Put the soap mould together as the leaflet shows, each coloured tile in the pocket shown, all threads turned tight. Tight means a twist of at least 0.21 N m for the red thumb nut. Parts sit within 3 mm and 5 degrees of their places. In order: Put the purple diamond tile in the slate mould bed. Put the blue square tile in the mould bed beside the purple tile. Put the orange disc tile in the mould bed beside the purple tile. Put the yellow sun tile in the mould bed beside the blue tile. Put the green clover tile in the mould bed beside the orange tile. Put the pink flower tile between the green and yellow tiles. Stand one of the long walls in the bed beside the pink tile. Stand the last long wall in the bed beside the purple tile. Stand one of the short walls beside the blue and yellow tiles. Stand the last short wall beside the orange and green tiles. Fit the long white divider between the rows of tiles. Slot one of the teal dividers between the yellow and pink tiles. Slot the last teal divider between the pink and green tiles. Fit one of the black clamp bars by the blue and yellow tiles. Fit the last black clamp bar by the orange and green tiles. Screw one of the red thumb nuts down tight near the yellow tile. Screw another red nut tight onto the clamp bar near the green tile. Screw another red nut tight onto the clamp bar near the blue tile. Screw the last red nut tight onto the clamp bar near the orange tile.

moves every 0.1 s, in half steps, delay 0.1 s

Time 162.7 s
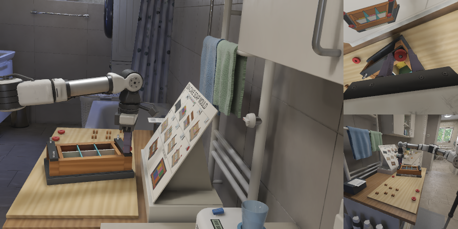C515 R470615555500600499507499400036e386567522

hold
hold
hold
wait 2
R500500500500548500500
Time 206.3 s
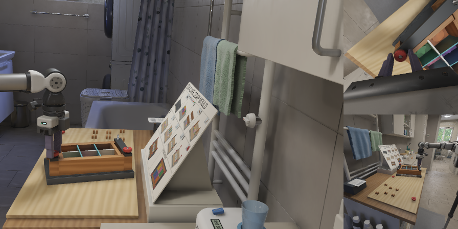C515 R415616533500600500511500599037e331561498

R500500500499380499500
R500500500500380500500
R499500499500380500500
R500500500500380500500
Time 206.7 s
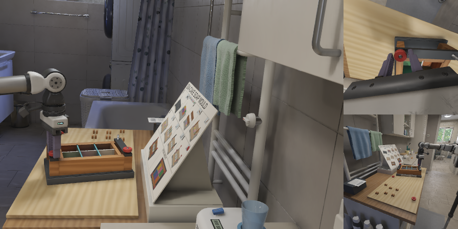C515 R415616533501600499431501573037e332566498

R500500500500380500500
R500500500500380500500
R500500500500380500500
R500500500500378500500e500498500
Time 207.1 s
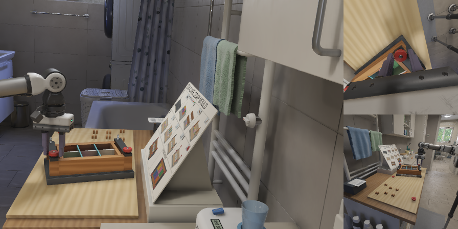C515 R415616533501600500400501495037e332570497

R501500501500378500500e499482501
R500500500500380500500
R500500500500380500500
R500500500500380500500
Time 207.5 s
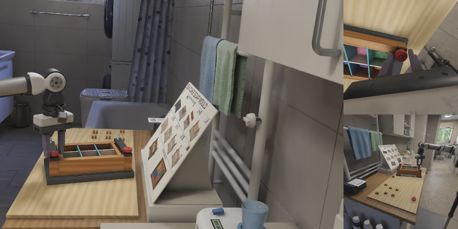C515 R415616534501600499440500420037e332569497

R500500500500388500463
R500500500500428500500
R501500499500470500500
hold
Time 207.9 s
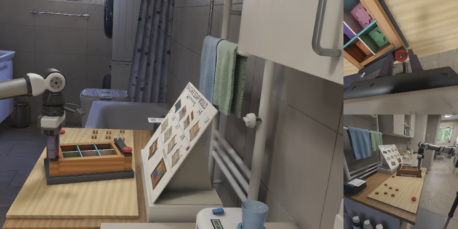C515 R415616533501600500508500400034e333573497

hold
hold
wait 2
R500500500500548500500
R500500500500598500500
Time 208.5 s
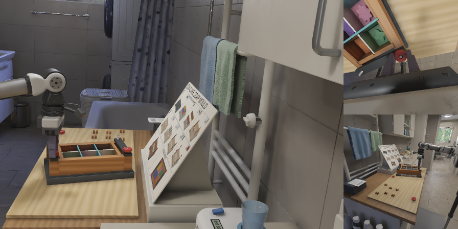C515 R415616533500600500511499401028e333573497

R500500500500620500500
R500502500500620500500
R500502500500620500500
R500502500500620500500
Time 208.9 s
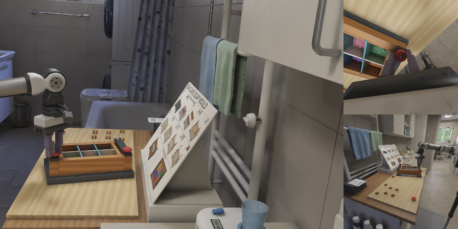C515 R415616533501600500439500420028e332569497

R500502500500622500500
R500502500500622500500
R500502500500620500500
R500502500500620500500e497480503
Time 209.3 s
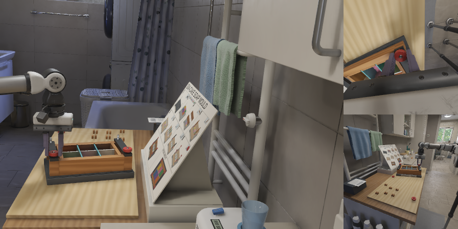C515 R415616533501600499400501495028e331564498

R500502500500620500500
R500502500501622501500
R500502500501622501500
R499502501501620501500
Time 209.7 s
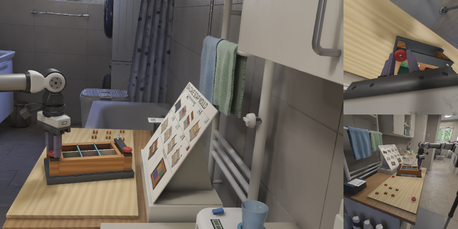C515 R415616533501600499431501573028e331559499

R499502501501620501500e501476507
R499502501501620501500
R499502501501620501500
R499502501500620500500
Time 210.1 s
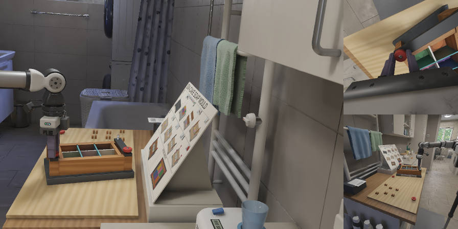C515 R415616533501600499511501599028e330553500

R500502503501622501500e499476507
R500502503501622501500e501504499
R500502503500620500500
R500502503500620500500e501496501
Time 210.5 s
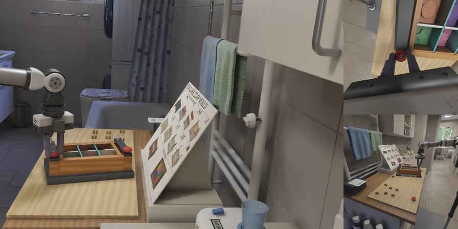C515 R415616533501600499583500556028e330549501

R499502501500620500500e501508499
R500502503501620501500
R500502503501620501500e501480507
R500502503500614500510
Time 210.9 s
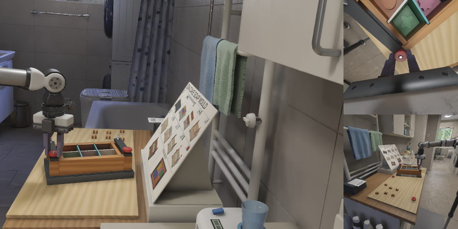C515 R415616533501600499596499473028e330548502

R500502503500574500509
hold
hold
hold
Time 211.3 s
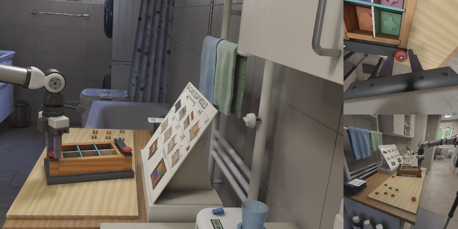C515 R415617534501600499569499427038e330544503

hold
hold
hold
R500500500500454500500
R500500500500408500500
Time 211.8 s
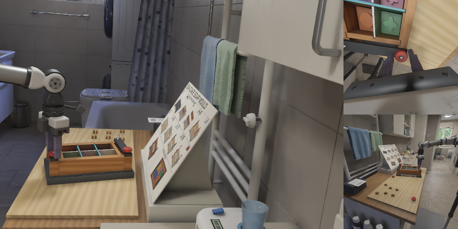C515 R415616534501600499571499429037e330544503

R501500499500386500500e501544484
R501500499500384500500
R500500500500382500500
R500500500500382500500
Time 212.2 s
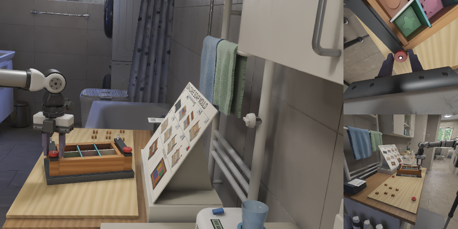C515 R415617533501600500600499502037e330551501

R500500500500384500500
R500500500500384500500
R500500500500384500500
R500500500500384500500
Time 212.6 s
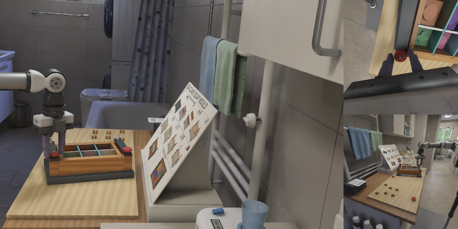C515 R415616533500600500565500576037e331557499

R500500500500382500500
R500500500501382499500
R500500500501384499500
R499500499500384500500
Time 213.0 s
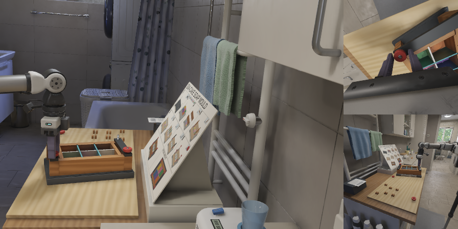C515 R415616534501600500486500599037e331563498

R500500500500384500500
R500500500500384500500
R500500500500384500500
R500500500499382499500
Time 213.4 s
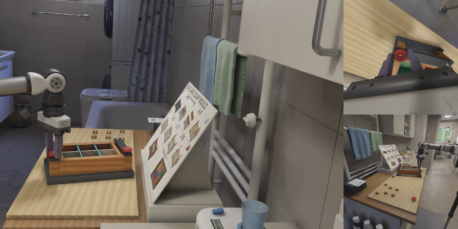C515 R415616533500600500418500557037e332567498

R500500500500382500500
R500500500500392500463
R500500500500430500500
hold
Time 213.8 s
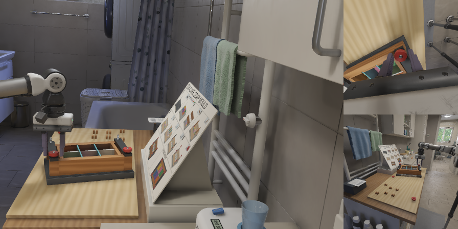C515 R415616533501600499402500482037e332571497

hold
R500500500500500500500
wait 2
R500500500500546500500
R500502500500594500500
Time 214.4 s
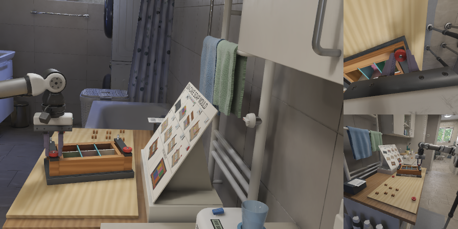C515 R415616533501600499402501479027e332571497

R500502500500616500500e499486501
R500502500500616500500
R500502500500616500500
R500502500500618500500
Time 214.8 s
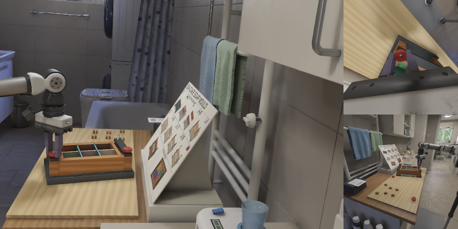C515 R415616533501600499417501556027e332568497

R500502500500618500500
R500502500500616500500
R500502500500616500500e496486501
R499502501500616500500
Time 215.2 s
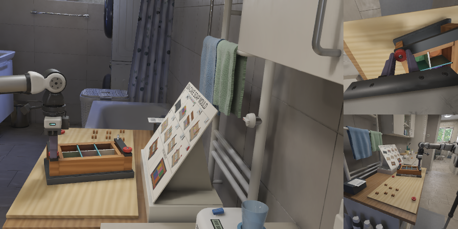C515 R415616533501600499487501599027e331563498

R499502501500618500500
R499502501501618501500
R499502501501616501500
R499502501500616500500
